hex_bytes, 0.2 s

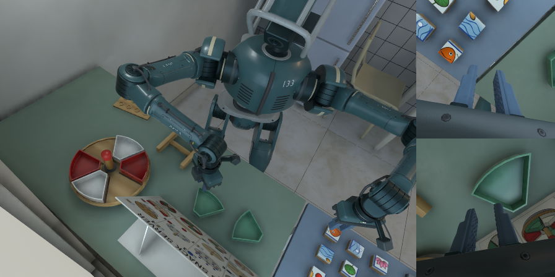R 92 763 383, 0 100 0, 46 0 -89, 24. L 483 690 237, -1 100 0, -100 -1 9, 24. Base. Camera 870, 11 79 60, 99 -14 0

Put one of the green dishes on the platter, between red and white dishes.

94FA808118008055EEC7C800800800800800800C91800800800
